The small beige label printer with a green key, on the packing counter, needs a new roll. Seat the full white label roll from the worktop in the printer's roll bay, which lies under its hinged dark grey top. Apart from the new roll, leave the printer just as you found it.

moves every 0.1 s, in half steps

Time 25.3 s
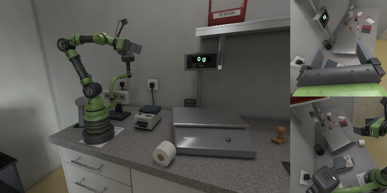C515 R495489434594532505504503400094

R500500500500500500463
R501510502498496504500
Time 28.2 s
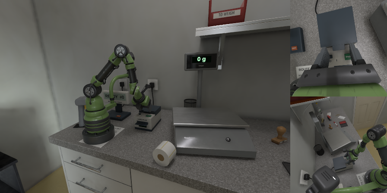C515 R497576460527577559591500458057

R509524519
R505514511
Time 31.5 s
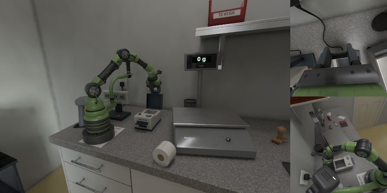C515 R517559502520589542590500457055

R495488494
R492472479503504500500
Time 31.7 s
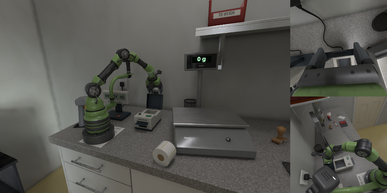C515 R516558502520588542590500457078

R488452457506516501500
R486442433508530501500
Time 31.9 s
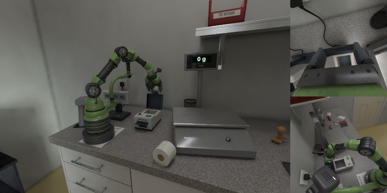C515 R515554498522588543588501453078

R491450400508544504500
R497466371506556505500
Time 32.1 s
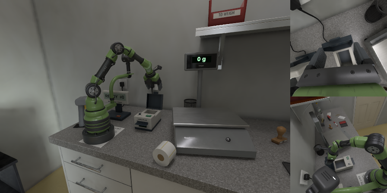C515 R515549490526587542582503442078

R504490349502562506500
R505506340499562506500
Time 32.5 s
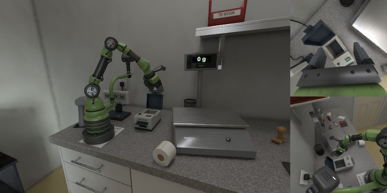C515 R516550464537587531557506418078

R506532335494562505500
R504536336492562503500
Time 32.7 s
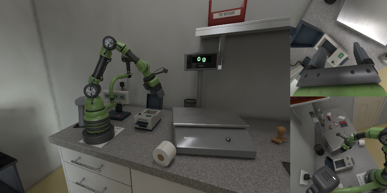C515 R516552450541588523541505409078

R501536336491562501500
R500538337493562500500
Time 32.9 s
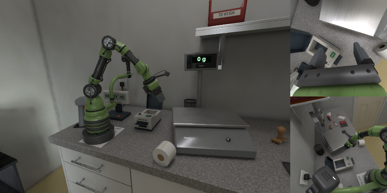C515 R517555437544589514525503403078

R497540336492562499500
R496542335492562499500
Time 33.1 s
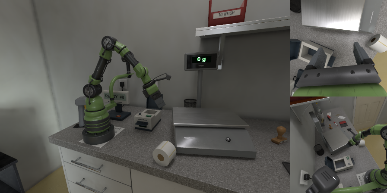C515 R517558424546589505507502400078

R491544335490562497500
R490546337492562496500
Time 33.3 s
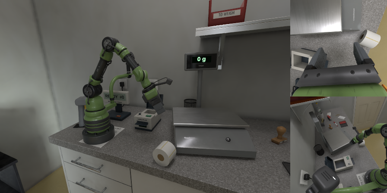C515 R516562410547588495490500401078

R488550338492564493500
R489554342492566493500
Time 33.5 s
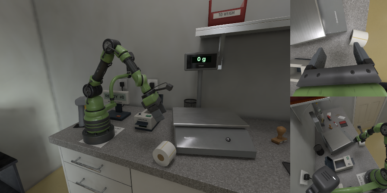C515 R515565397547587485472498404078

R490558361494564492500
R494562386497560492500
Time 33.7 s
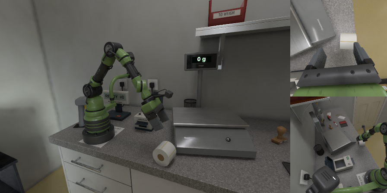C515 R515570386545586476455498411078

R499558424500546493500
R505550456501532494500
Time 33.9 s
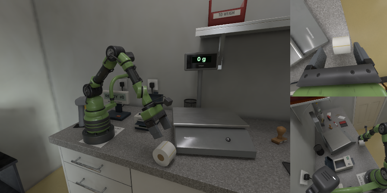C515 R515575379543585470443499418078

R506532481500518497500
hold
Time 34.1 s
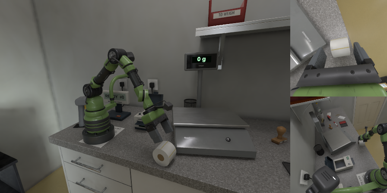C515 R515578378542585468439500420078

hold
hold
hold
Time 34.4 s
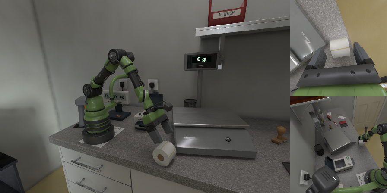C515 R515578378542585468439500421078

R503516498
R508532494
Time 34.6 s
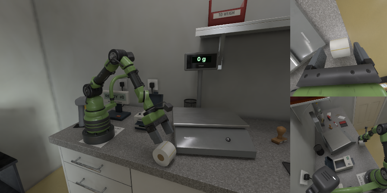C515 R515579378542585468439500421078

R510544490
R510544490
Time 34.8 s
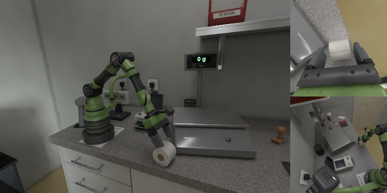C515 R516583377541585468439499421078

R509540491
R508532494
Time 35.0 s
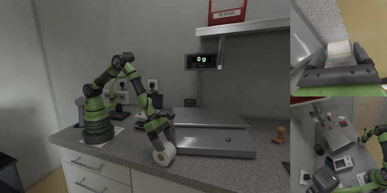C515 R517586376542585468439500421078

R505520496
R503510498
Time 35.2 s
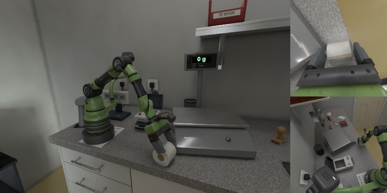C515 R518588376542585468439500421078

hold
hold
hold
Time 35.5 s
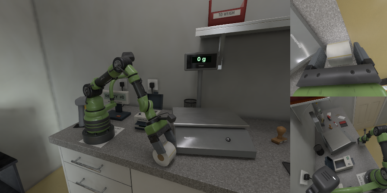C515 R518588376542585468439500421078

R500500500500498500495
hold
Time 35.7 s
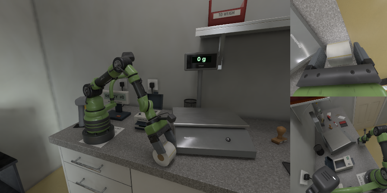C515 R518588376542585468439500421073

R500500500500500500495
hold
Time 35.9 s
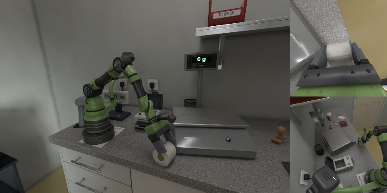C515 R518588376542585468440500420068

R500500500500500500495
hold
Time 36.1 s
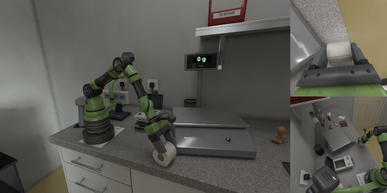C515 R518588376542585468439500421066

R500500500500500500495
hold
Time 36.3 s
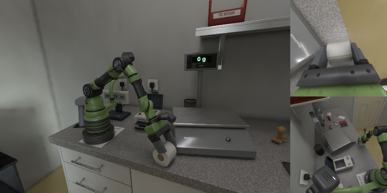C515 R518588376542585468439500420066

R500496500
R501484502
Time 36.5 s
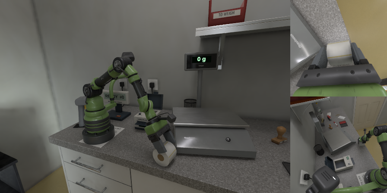C515 R518588376542585468439500421065

R501464502500496500500
R496442508494482502500
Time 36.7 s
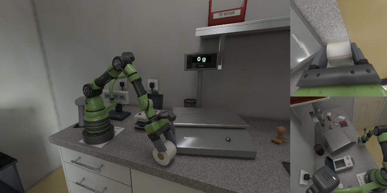C515 R518586376542585468440500420065

R492424516489468505500
R488424538488458511500
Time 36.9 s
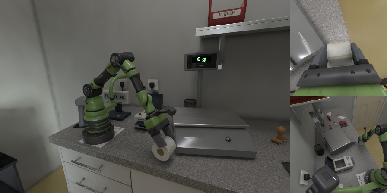C515 R517580377543585469446497416065

R486432559492454513500
R487442584497450512500
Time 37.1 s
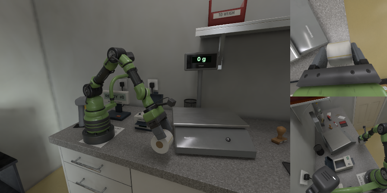C515 R516574381544585472457493410065

R490446611501444512500
R492450639506436508500
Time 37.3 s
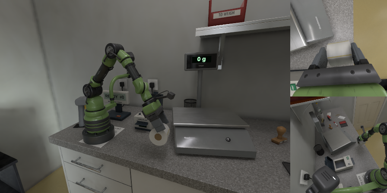C515 R515570389544587478471490405065

R494456658511432505500
R494462665511430502500
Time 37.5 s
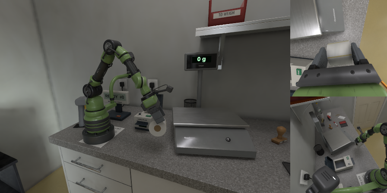C515 R514566402546588488490492401065

R494468668513432501500
R491472667513432498500
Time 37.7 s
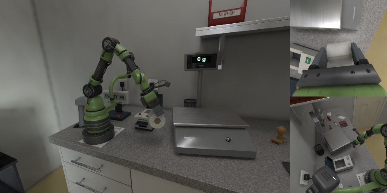C515 R514563415546589500510495401065

R488476670516432495500
R483480671516430495500
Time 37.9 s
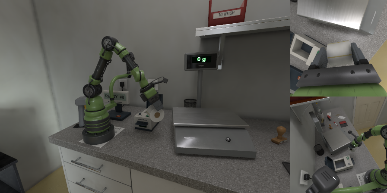C515 R513561429546588512528499404065

R479484671517428493500
R475490669516428491500
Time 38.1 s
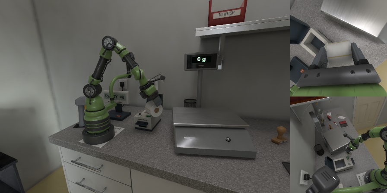C515 R511560443543587525547502412065

R471496667516426488500
R471504657516426488505
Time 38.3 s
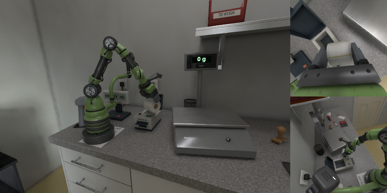C515 R509559457540584537564504423065

R472516632512430486500
R477524598508438487500
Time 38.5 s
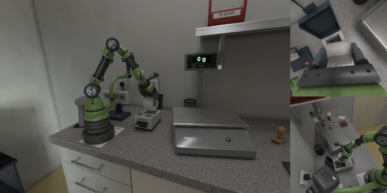C515 R507560469533581548579504439065

R485532558503456490500
R494530529500472493500
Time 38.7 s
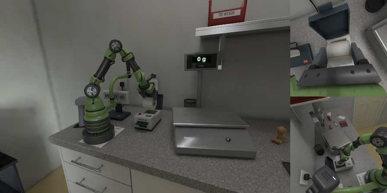C515 R505562475528579554588502452065

R497522510499486496500
hold
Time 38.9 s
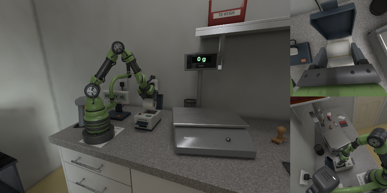C515 R505565477527579555590500456065

hold
hold
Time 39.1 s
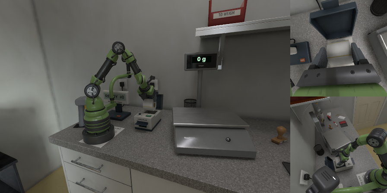C515 R505565477527579555590500457065

hold
R500514500
R500530500
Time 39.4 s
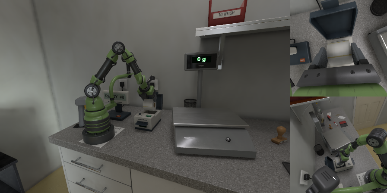C515 R505565477527579555590500457065

R499548498
R500560497
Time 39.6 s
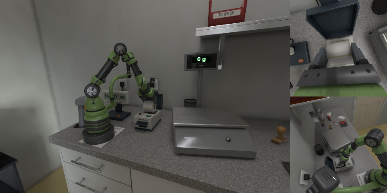C515 R505569477526579556590500457065

R500564497
R499564498
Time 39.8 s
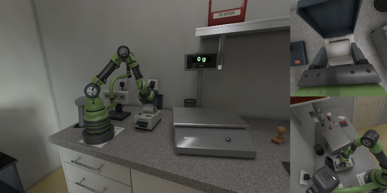C515 R505575476526579556590500457065

R499552498
R499538498
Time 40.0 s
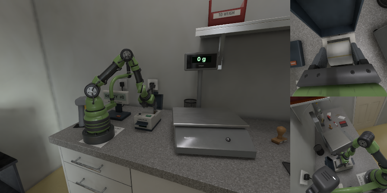C515 R505580476526579556590500457065

R499526498
R500520500
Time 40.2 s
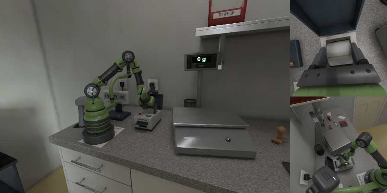C515 R505582476526579556590500457065

R500514500
hold
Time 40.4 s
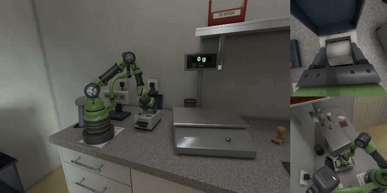C515 R505584476527579555590500457065

hold
hold
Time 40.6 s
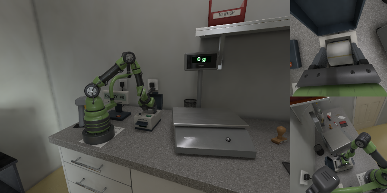C515 R505584476527579556590500457065

R500504500501498502516
R500500500
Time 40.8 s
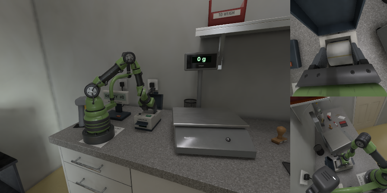C515 R505584476526579556591500458076

R500486500
R498468501
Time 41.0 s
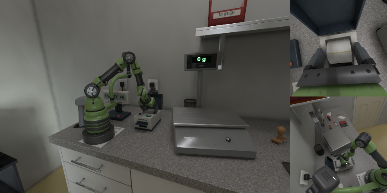C515 R505583476526579556591500458081

R502448506500498503500
R507438512496496505500
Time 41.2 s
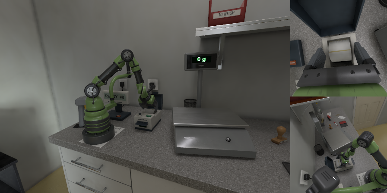C515 R505578477525579556591501458081

R514432522496496505500
R517430530496496505500
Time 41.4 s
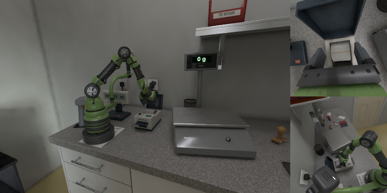C515 R506573479523580555592502460081

R521428539497496502500
R523428545496498501500
